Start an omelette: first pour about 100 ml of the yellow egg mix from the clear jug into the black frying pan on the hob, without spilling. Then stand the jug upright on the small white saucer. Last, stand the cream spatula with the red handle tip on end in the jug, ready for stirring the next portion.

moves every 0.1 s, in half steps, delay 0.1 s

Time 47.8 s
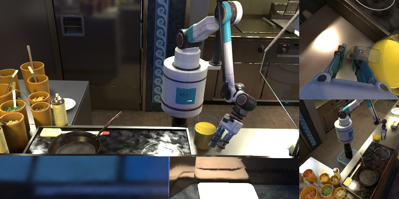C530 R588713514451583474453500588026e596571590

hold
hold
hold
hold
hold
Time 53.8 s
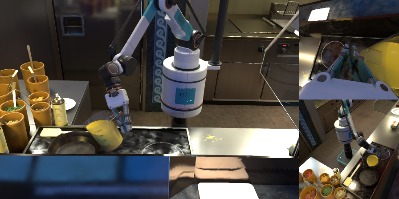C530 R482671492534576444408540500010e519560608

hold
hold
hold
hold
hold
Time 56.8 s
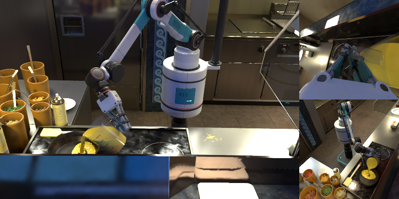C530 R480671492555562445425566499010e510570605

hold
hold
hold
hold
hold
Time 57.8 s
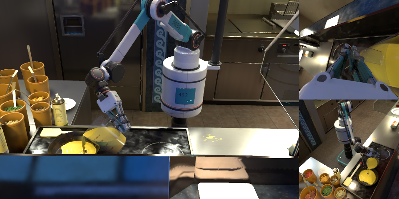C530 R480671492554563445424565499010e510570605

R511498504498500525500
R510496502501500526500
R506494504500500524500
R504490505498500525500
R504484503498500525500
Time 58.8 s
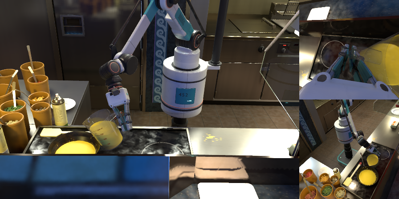C530 R482670492532577444407538499010e520559608

R504492503
hold
hold
hold
hold
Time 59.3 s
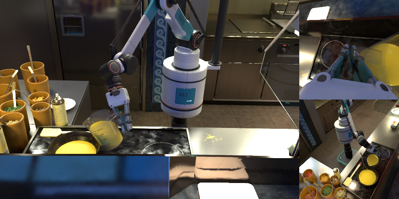C530 R482670492532577445407538499010e520559608

hold
hold
hold
hold
hold
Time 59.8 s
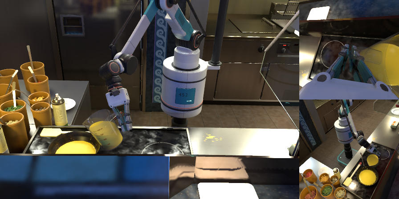C530 R482670492532577445407538499010e520559608

hold
hold
hold
hold
hold
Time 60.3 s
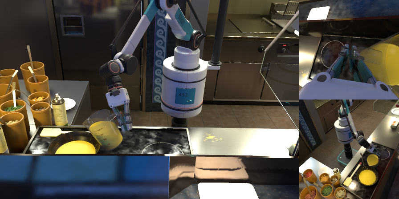C530 R482670492532577445407538499010e520559608

R499484512500500509500
R495474522500500513500
R487464537499500521500
R480462551500502524500
R468466568499502527500
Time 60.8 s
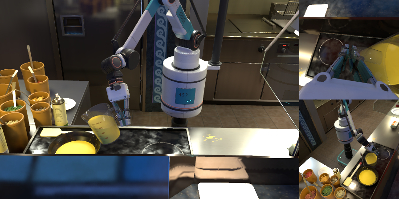C530 R480666497525579445404529499010e523554612

R459474581500502529500
R452486591499504527500
R454498595501504526500
R454506595502504523500
R456512596501506522500
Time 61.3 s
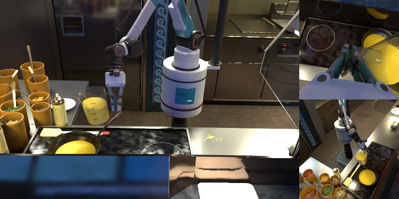C530 R468663520506583444400508502010e527544626

R457518597502506519500
R462520597503504516500
R462522597502504514500
R462524597501506513500
R461524596501506511500
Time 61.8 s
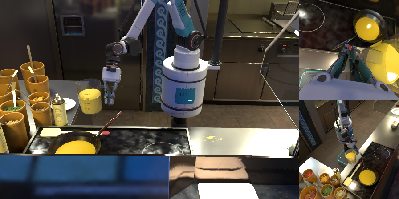C530 R456671547494583444400497507010e524541635

R460524594502504510500
R457524593503504507500
R455522592503506505500
R450522592
R447522589501504506500
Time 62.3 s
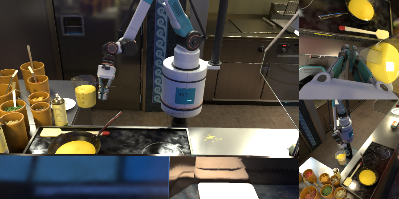C530 R445678570489583445401495512010e516542642

R440522583
R437522578503504505500
R431522574
R428522572
R424522569
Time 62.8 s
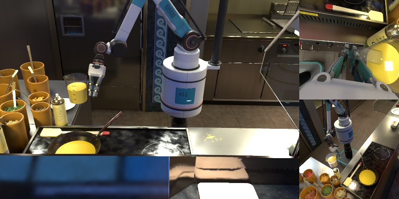C530 R428687592488583445401495515010e503549649

R423524563
R425526557
R430526553
R440524546
R453520536
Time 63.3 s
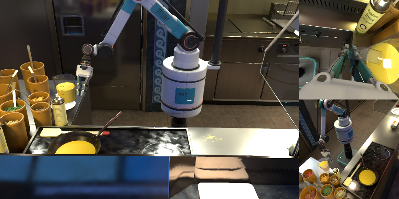C530 R405697610488583445401495514010e489560656

R468512526
R480506518
R492500511
hold
hold
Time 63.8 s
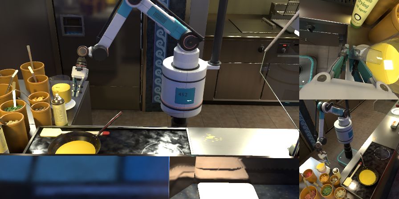C530 R398701615488583446401495515010e483567659

R502492504
hold
hold
R504492503501500506500
hold
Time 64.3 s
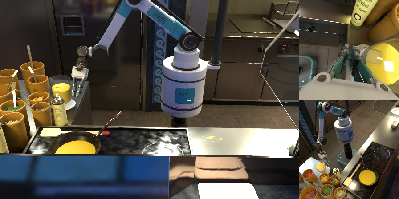C530 R398701615488583446401495515010e483567659

hold
R504492503
hold
hold
R502504504
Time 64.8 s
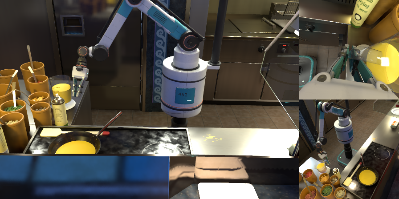C530 R398701615487583446401495515010e483567659

R499516503501502506500
R498522501
R498522501
R501518502
R502512504
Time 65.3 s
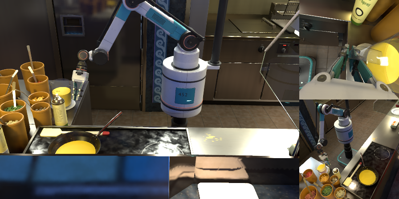C530 R397708614487583446401495516010e480571659

R502502504
hold
hold
hold
R504498503498500501517
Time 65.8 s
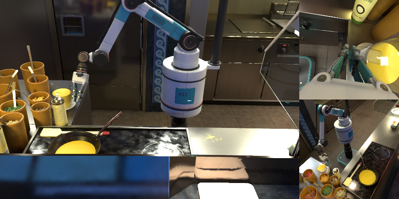C530 R397710614486583446401494516010e479573658

hold
hold
hold
hold
hold
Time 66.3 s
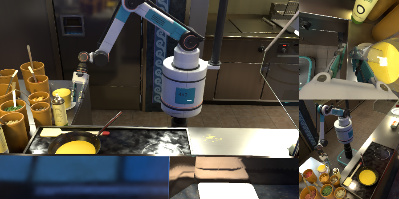C530 R398710614486583446401494516027e478573658

R501496502
hold
hold
R505482511
R508466521
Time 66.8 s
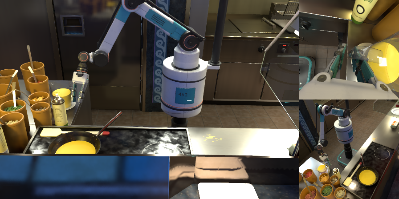C530 R397709614486583446401494516027e478573658

R509448533
R511436543
R514428549
R515424546500502500500
R522422534502510499500
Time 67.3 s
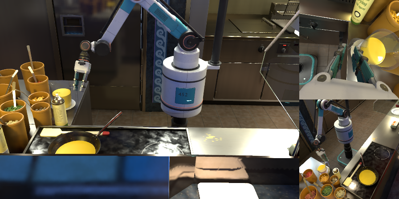C530 R400694625486583446401494516027e486562664

R533424513501518497500
R539440484502526495500
R538462458504532494500
R536482436505534491500
R536496426507534490500
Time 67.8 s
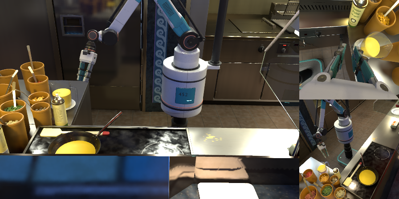C530 R409678622479585452407498537027e502547663

R536506417507532490500
R536510412505532491500
R533512410506532493500
R533512410506532493500
R534512407503532492500
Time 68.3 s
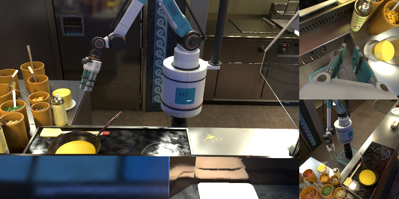C530 R418682597473590466424501565027e509545650

R534512407501530493500
R534512409501532493500
R533510410503532492500
R531506410503532492500
R530504413503534492500
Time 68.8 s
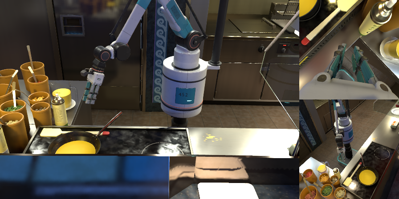C530 R426686571471593478447503585027e512548634

R531504419503534492500
R530502422503534492500
R528500423503534492500
R527500421503532492500
R528502423505530491500
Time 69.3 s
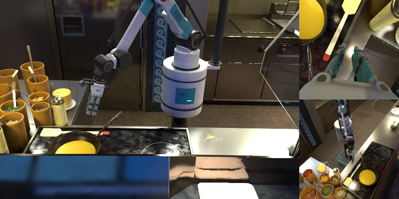C530 R434687548473596491478502597027e514554620

R528504427503528492500
R523504441502522495500
R517504461501514497500
R510500484
R505498497
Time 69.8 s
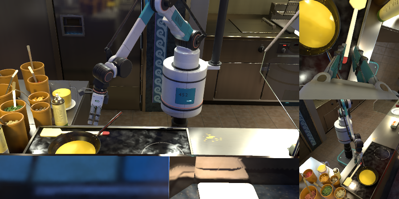C530 R440689531477597500498500600027e515563608

R502496504500500500500
R501496502
hold
R501500502498500501508
R499512503
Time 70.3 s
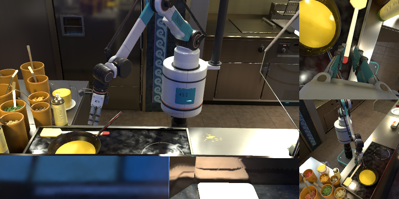C530 R440689531477597500499500600027e515563608

R495528503
R492542502
R492548502
R495540503
R496526502
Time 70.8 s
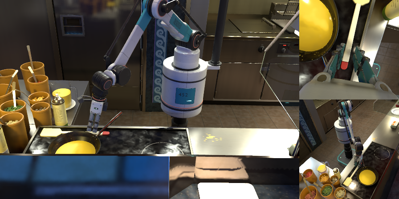C530 R437700531477597499499500600035e512569605

R496518502
R496514502
R499508503
hold
hold
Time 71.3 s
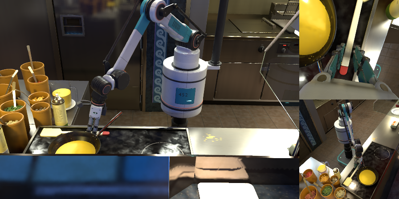C530 R436705531477597500499500600035e509573603

hold
R503496501500500500465
hold
hold
hold
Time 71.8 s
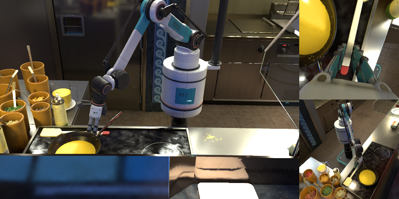C530 R436705531477597500499500600028e509573603

hold
hold
hold
hold
R498480505
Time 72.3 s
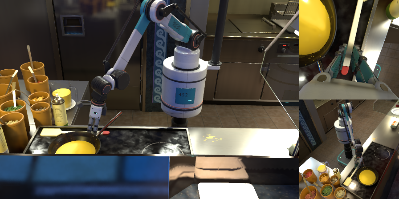C530 R436705531477597500499500600022e509573603

R495460509
R492434517497498499500
R492414526496492500500
R496402533491488500500
R502398537487484500500
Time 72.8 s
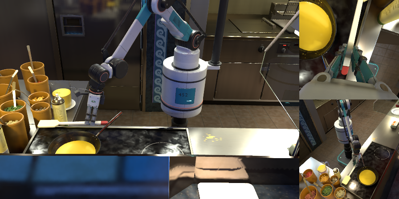C530 R434692534478598498496502600022e512564609

R500400542484486499500
R495402546483492497500
R486406551481498493500
R478410552479506492500
R467420551479516488500
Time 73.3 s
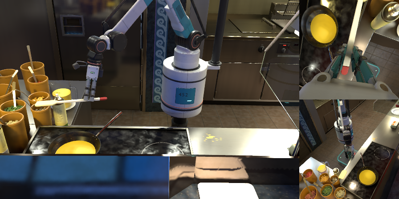C530 R432662547484596479487519597022e519546628

R460432547480522485500
R458446542481526483500
R458454537483528482500
R457460536485528483500
R458466533485528483500
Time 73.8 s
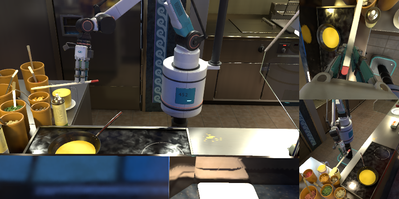C530 R421646559493593464514536592022e519541640

R460470532487526482500
R461470534486526480500
R462470533486526480500
R463470535486526480500
R464470537486526480500
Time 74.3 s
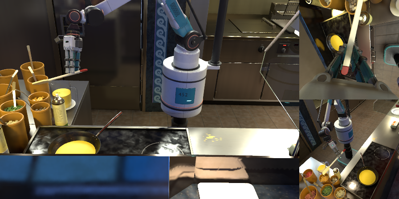C530 R409639568500589454544542579022e513543645

R465470538486526480500
R467468538484526481500
R468468539484526481500
R470466540484524481500
R471464542482524480500
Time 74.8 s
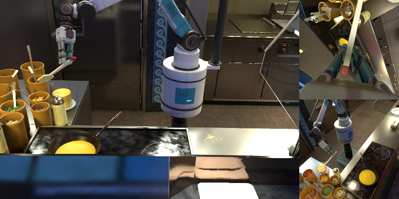C530 R399631578504580441570540559022e507545651

R472462544482524480500
R473462546482524480500
R474462548480524481500
R476462549479524483500
R476464549479522483500
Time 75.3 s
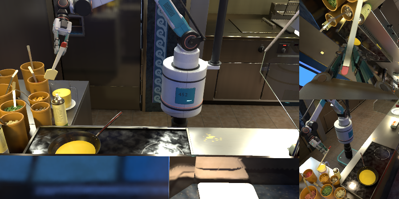C530 R392622589504569428587533536022e504547658

R476466547478522482500
R474472548478524482500
R472478549481524483500
R469486548480522481500
R468494544480522481500
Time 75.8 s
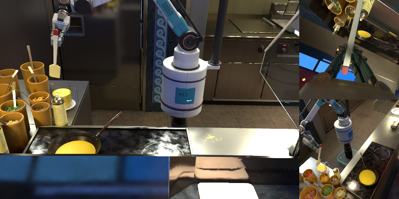C530 R383614603496551414598520507022e502547665

R467504542482522480500
R468510539486520480500
R473510528490516483500
R483506519493510490500
R495502509497506495500
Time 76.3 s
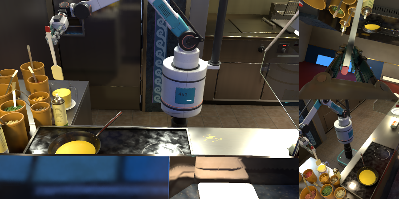C530 R374616613489540409599501488022e496552670

R501498502499502498500
hold
R503498501
hold
hold
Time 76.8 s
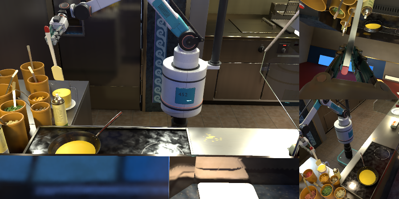C530 R373617613488539409599499487022e495553670

hold
R504496500
hold
hold
hold
